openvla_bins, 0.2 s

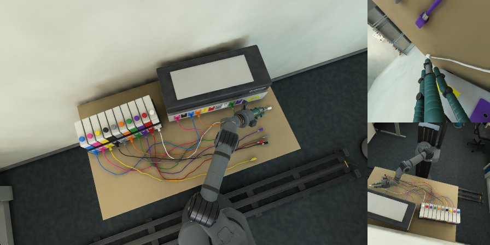R 467 -73 1318, 80 -29 53, -38 44 81, 27. Base. Camera 1303, -1 -27 -96

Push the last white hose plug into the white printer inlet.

130 129 130 128 128 130 55 128 128 128
